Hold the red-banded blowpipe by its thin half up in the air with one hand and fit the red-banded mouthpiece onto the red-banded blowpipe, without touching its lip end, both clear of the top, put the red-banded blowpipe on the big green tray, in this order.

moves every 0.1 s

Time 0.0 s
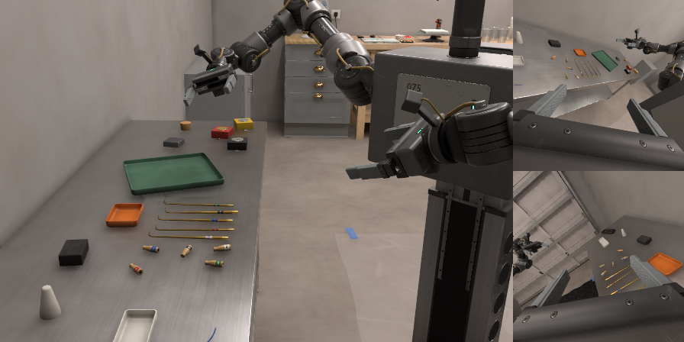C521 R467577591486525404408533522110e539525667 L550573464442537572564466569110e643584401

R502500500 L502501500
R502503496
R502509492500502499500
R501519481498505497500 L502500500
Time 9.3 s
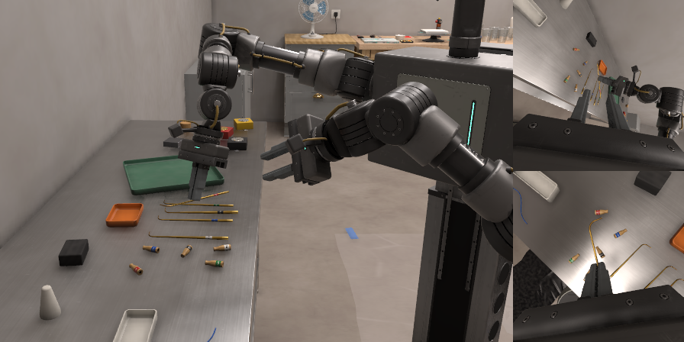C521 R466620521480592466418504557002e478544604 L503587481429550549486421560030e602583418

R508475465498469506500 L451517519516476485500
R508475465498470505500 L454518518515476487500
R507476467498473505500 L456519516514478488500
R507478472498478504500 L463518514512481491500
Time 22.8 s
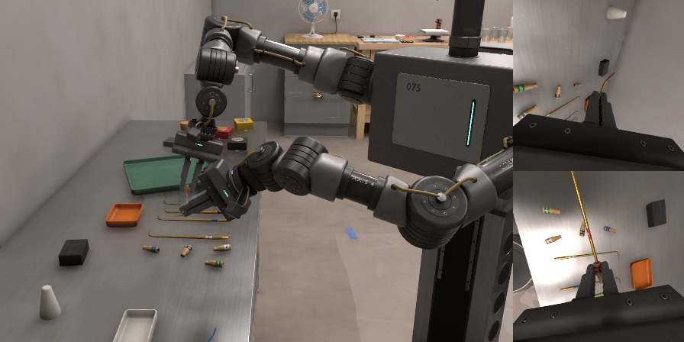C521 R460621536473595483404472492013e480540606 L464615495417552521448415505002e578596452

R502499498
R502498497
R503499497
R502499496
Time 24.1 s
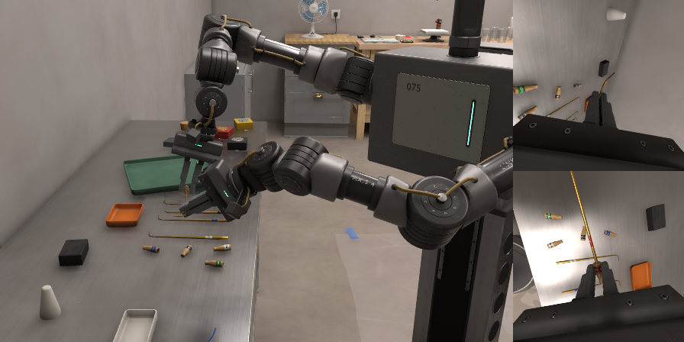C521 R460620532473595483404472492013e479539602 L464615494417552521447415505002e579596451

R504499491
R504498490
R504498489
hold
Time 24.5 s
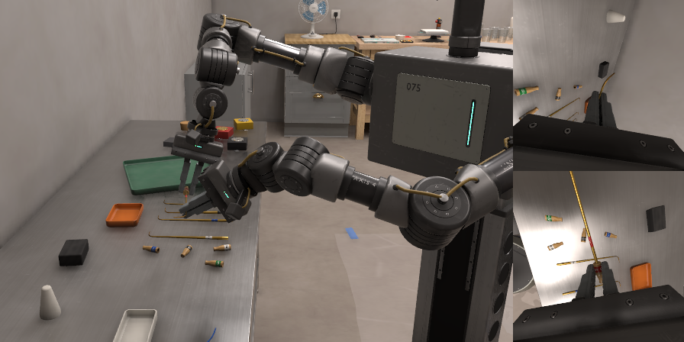C521 R460621531473595485404472492013e479538599 L464615493417553520447415505002e579596451

R504498492
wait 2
R503498495498498496500 L501500509501502505500
R503498497499498492500 L501500509500502509500
R503499497500497486500 L501500509500503515500
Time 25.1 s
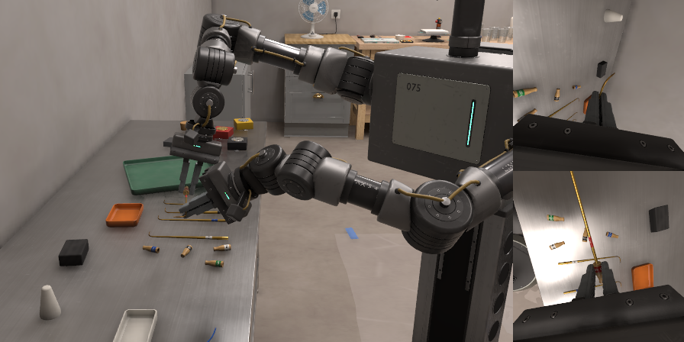C521 R460621531478596485403476491013e479539599 L464615493415548520452413505002e580598450

R504499496501497482500 L501499507499504518500
R504499494501496480500 L501499506499505521500
R503498494501496480500 L501498506498505521500
R503499494501497482500 L502499507498504519500
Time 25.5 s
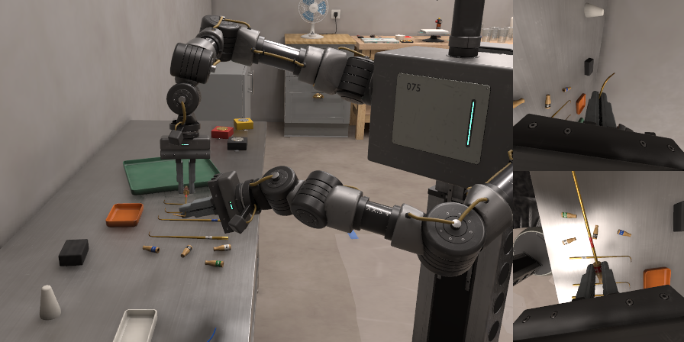C521 R460620531503599488401501486013e478539596 L463615493406527522474404509002e587607447

R503499494500498486500 L503499507499504515500
R504499494499499494500
R503498495498500501500 L503499508501503500500
R503499496498501509500 L502499508501502492500
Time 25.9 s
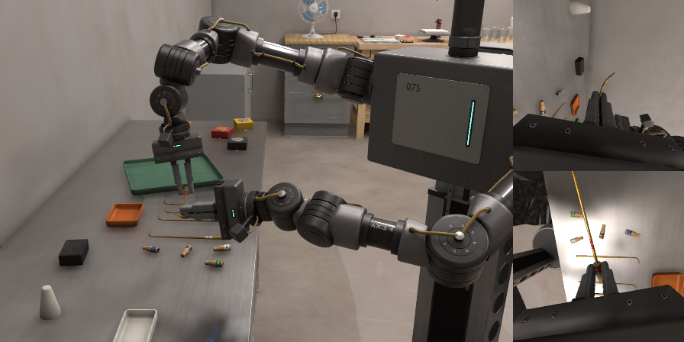C521 R461620530514598489402512485013e478540593 L464615493404517523486402511002e589611447

R502499496497502514500 L502500508502501486500
R502499495496502517500e502499514 L502501507503500483500
R502498495496502518500 L502501506503499482500
R502498495496502518500 L503501506503498482500
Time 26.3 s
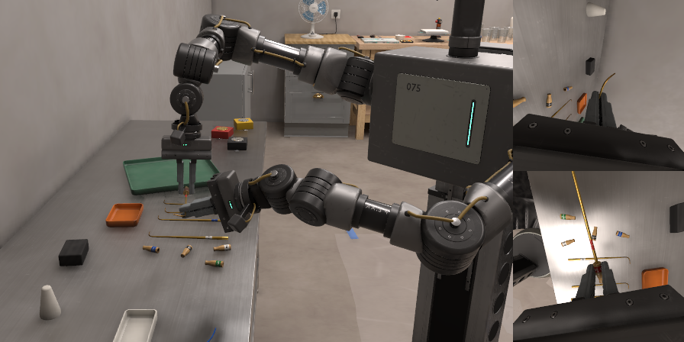C521 R460620530493599486401491488013e479538598 L464615494409535522466406508002e585604447

R503498494496503517500 L503500506503498483500
R503499494496502513500 L503500506502499486500
R503499494497501509500 L502500507502500490500
L502501507
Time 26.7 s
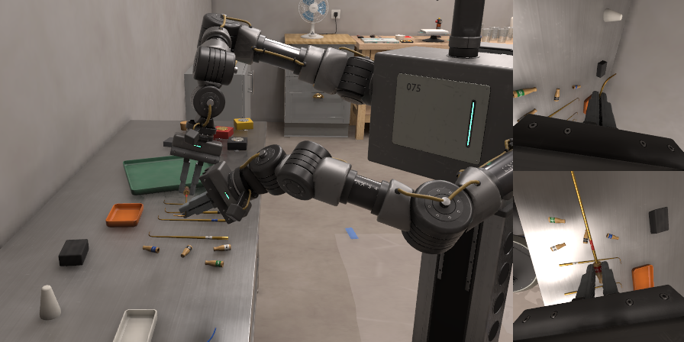C521 R460620530475595484404473491013e479538599 L464615493416551521449414505001e579597450

hold
L502500507501501500500
R503498495
hold
R503499497
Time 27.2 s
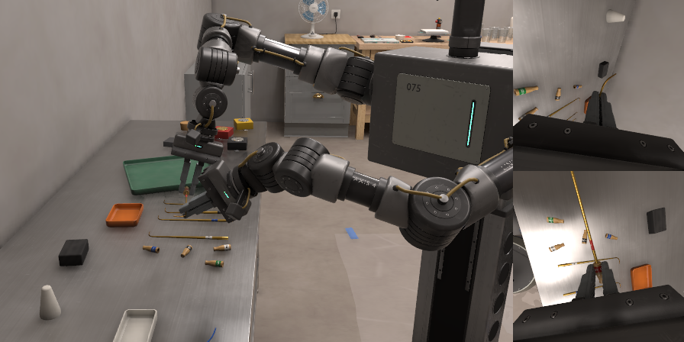C521 R460620530474595484404472491013e479538599 L464615493417552521448415505001e579596451

R502500500
R502500503
R501500506
R501501506499500501500
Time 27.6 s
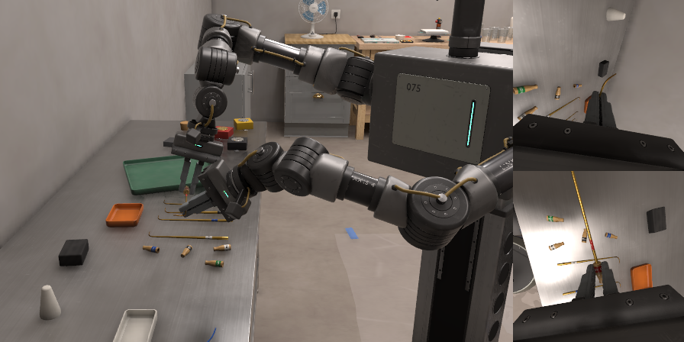C521 R460620531474595483404472491013e479539601 L464615494417552521448415505001e579596451

hold
hold
hold
L503500499501500500516
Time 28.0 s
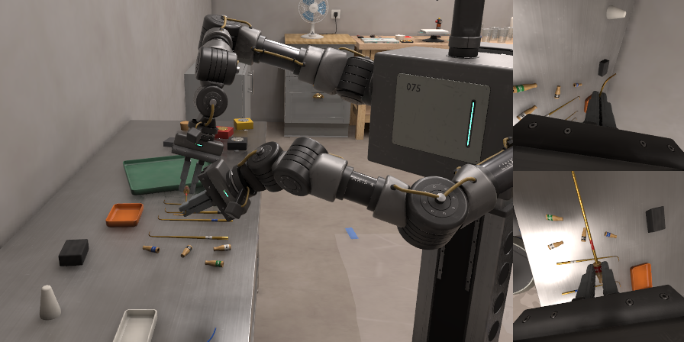C521 R460620532473595482405471492013e479539602 L464615495417552521448415505001e578596452

hold
L503499499
R502500500 L503499499500501500500
hold
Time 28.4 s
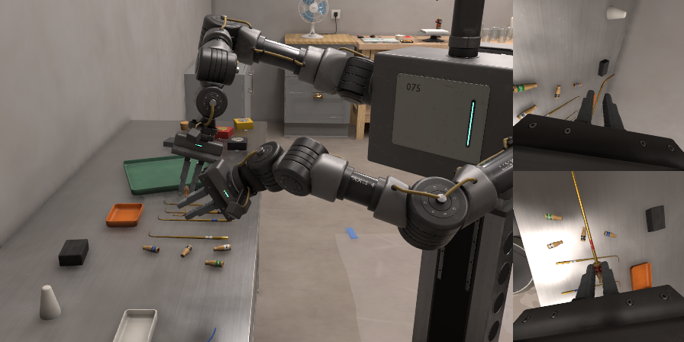C521 R460621532473595482405471492013e479539602 L464615495417552521448415504017e579596451

hold
hold
L508496498500500500522
R501499501 L517491496
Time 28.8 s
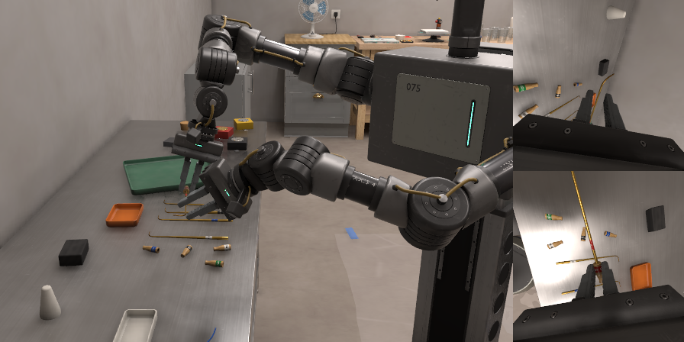C521 R460621532473595482405471492013e479539602 L464615495417552522448415505020e579596451

R496496507500501500500 L532482492
R491493517500503500500 L543475489
R485494537499506501500 L546472488
R482498556497509503500e512519557 L540475490
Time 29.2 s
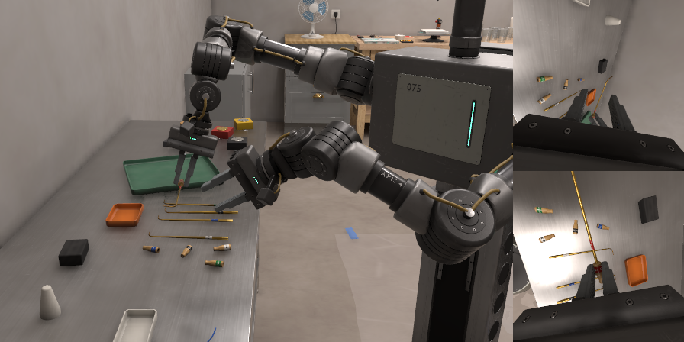C521 R455618541472594483404471497013e480540609 L480605490417552521448415504039e585597442

R484505569497510504500e518527569 L529483494
R488509573497510504500e524533571 L519489497
R493511573497510503500e529539567 L511495499
R496511570498509502500 L506497499
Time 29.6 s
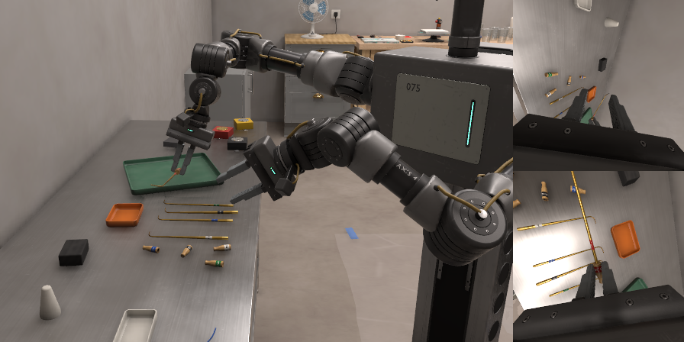C521 R450622569465592482406467511013e489551635 L486601489417552521448415505039e587596438

R499509559499508501500 L504499499
R500507546500506501500
R500505537500506501500
R501506535500505500500
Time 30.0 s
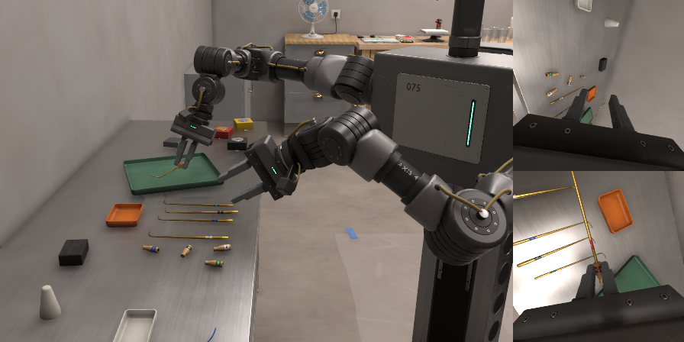C521 R449625587463592484408466519013e499564650 L487601489417552522448415505039e587596437

R501505538500506499500e521515521 Le495498506
R501505542501506499500e522509521
R501505547501507499500e523505521
R501505554501508499500e526503522
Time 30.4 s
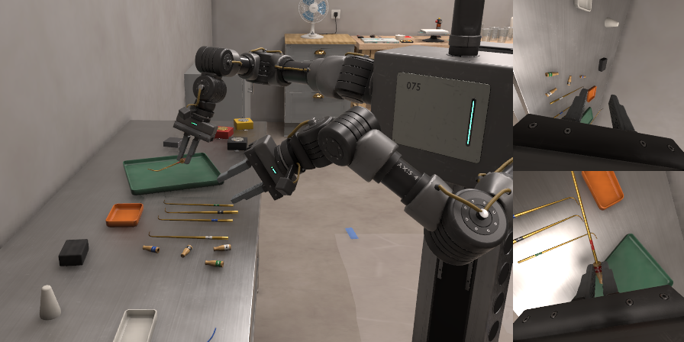C521 R448627604463592488409468526013e508569659 L487601489417552522448415505039e587596438

R501507564502509497500e528499522
R501507572503511496500e526490520
R501508574504512495500e521482514 Le495496505
R502509575506512494500e513475508 Le495496505
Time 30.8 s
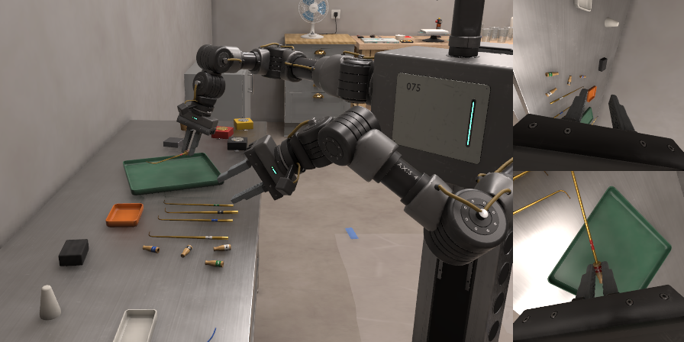C521 R447630631468595496412472538013e519566667 L487601489417552522448415505039e587596438

R502511573508512492500e502472500
R501518566508512492500e494475495
R501527555508512492500e484485489
R501532536506509495500e482499489
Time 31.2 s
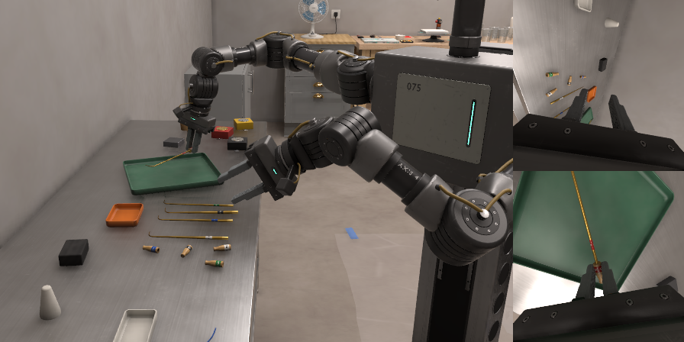C521 R447636654478597509415476548013e520557668 L487601489417552522448415505039e587596437

R502531516
R502523503
R503515499
R503507498500500500500
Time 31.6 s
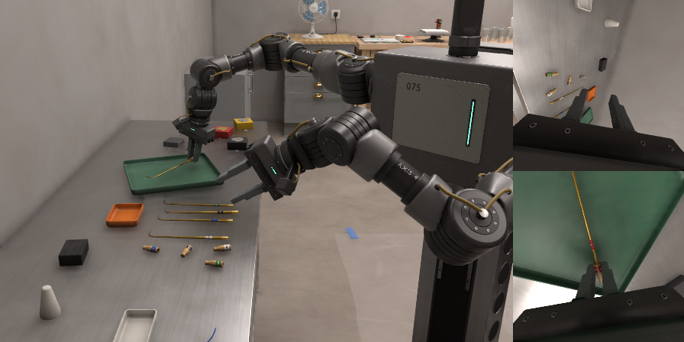C521 R447645658480597512417477550013e518557667 L487601489417552522448415505039e587596437

hold
hold
hold
hold
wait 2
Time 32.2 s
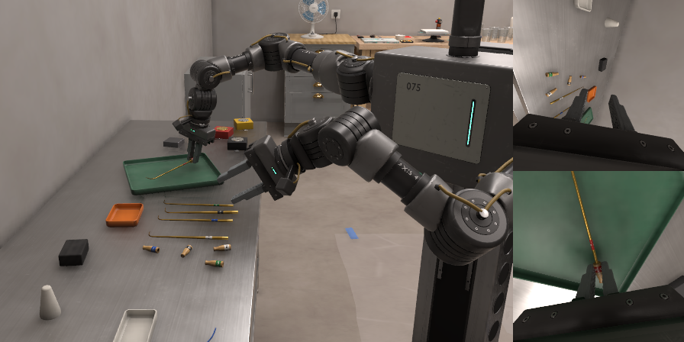C521 R447646658480597512417477550013e518558666 L487601489417552522448415505039e587596437

R501500498
hold
hold
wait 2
R502502500
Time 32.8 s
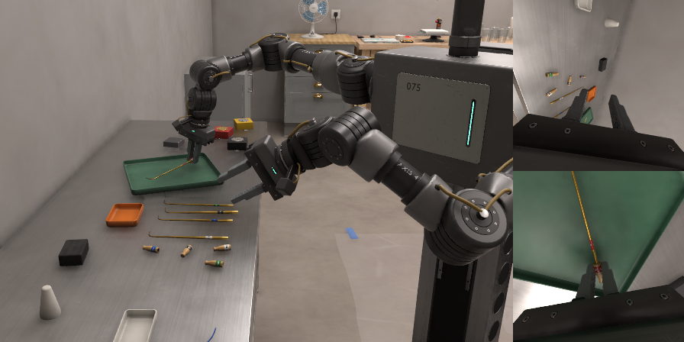C521 R447646658480597512417477550013e518558666 L487601489417552522448415505039e587596437

R502504500
R502506500
R502505499
R502505499
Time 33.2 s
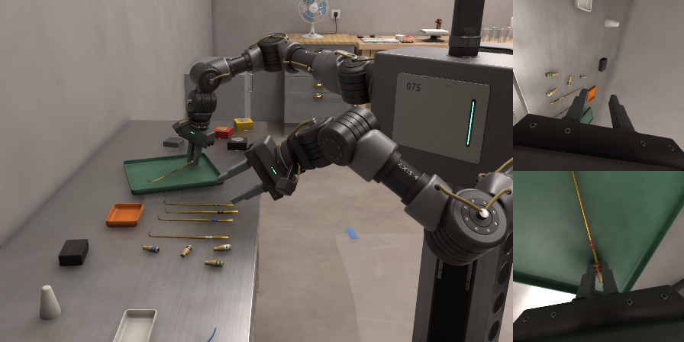C521 R447648658481597512417477550013e517558666 L487601489417552522448415505039e587596437

R502504499
R502504500
R502503500
R502503500
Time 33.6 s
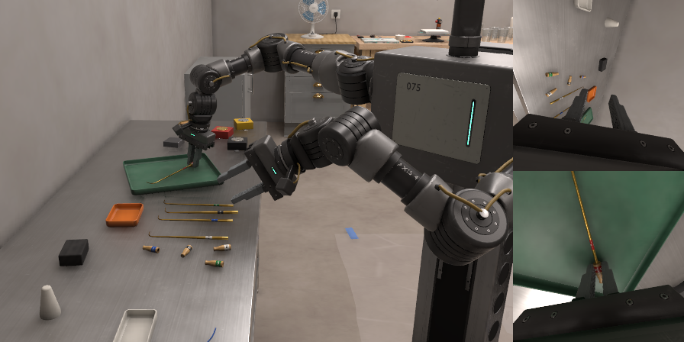C521 R447650658481597512417477550013e517558666 L487601489417552522448415505039e587596437

R502502499
R502502499
R502503499
R502500500
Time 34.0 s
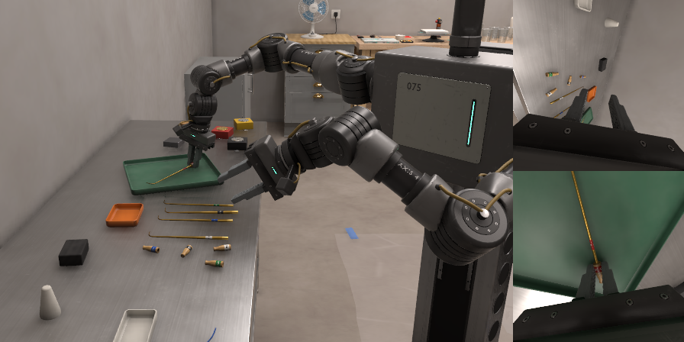C521 R447650658480597513417476550013e517558666 L487601489417552522448415505039e587596437

hold
hold
hold
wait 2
R501499499500500500511
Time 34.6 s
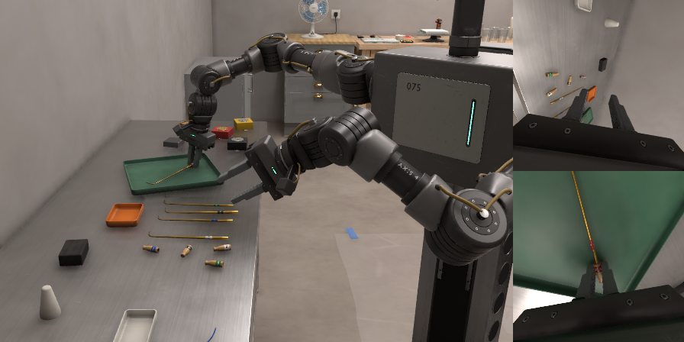C521 R447650658481597512417477550013e517558666 L487601489417552522448415505039e587596437

R501498499
hold
R502497499
R503493499
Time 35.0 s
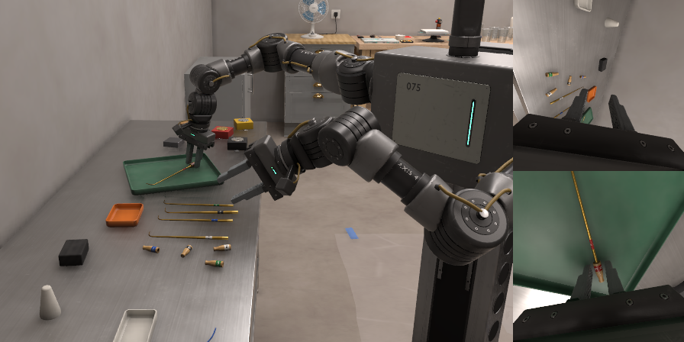C521 R447649658481597512417477550024e517558666 L487601489417552522448415505039e587596437

R503485499
R504473498
R505461497500500500516
R507454496e500484498
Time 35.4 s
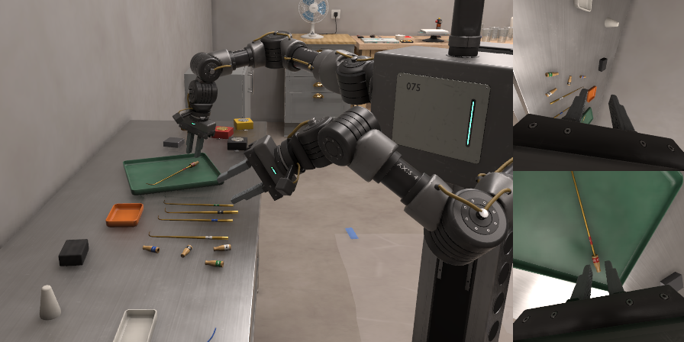C521 R448640657480597512417477550024e519556667 L487601489417552522448415505039e587596437

R508452496e499477496
R508458496e499475495
R507466496e498481495
R505477497e495487494
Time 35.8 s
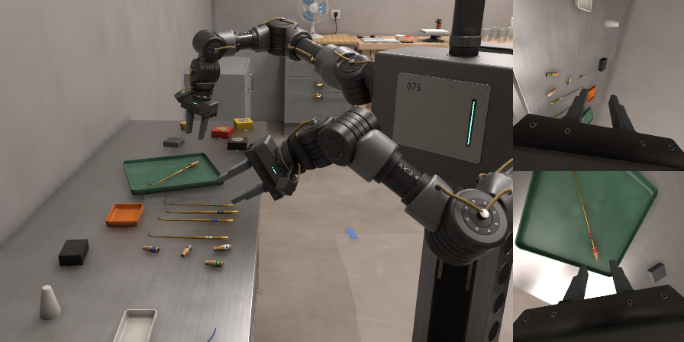C521 R450622656480597513417477550040e522546667 L487601489417552522448415505039e587596437

R503486498e495492495
R503494499
hold
hold
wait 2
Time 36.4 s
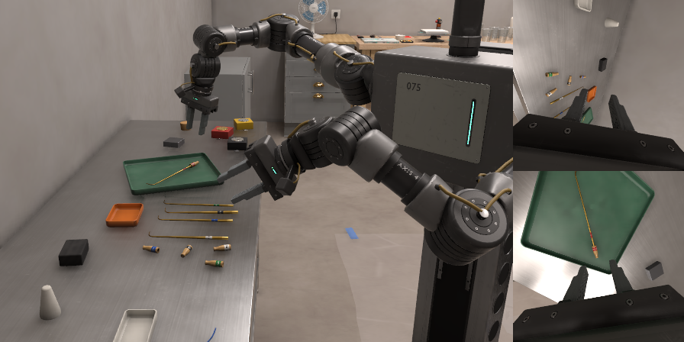C521 R451620656481597512417477550040e523543667 L487601489417552522448415505039e587596437

hold
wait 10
R501500500
hold
hold
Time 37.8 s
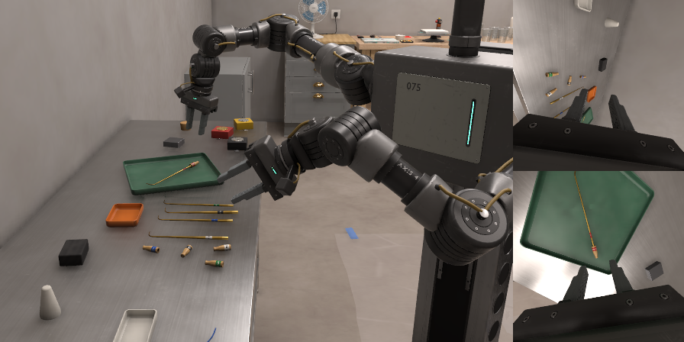C521 R450620656481597512417477550040e522543666 L487601489417552522448415505039e587596437

done
